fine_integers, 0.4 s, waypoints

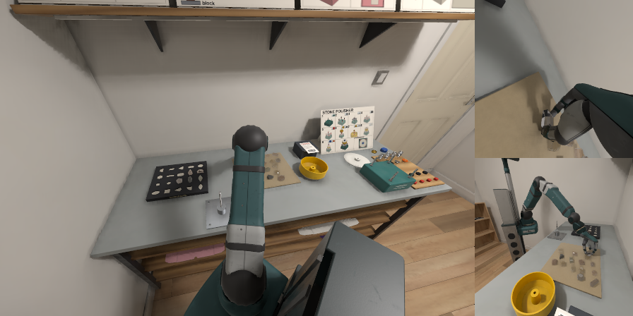R 429 -545 787, -17 -26 -95, 84 -55 0, 11, tips 15 28 124, 15 64 125, 6 43 71. Base. Head -51 39. Camera -6 106 1443, 49 -60 -63, -78 -63 0
42884,-54532,78682,26049,14090,-4167,1081,1477,2794,12405,1507,6410,12518,599,4341,7105,0,0,0,-8915,6805

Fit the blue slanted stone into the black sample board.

42945,-54342,78620,22892,15770,-6169,0,1476,3105,12334,1497,6205,12536,590,4330,7081,-13,0,0,-8897,6809
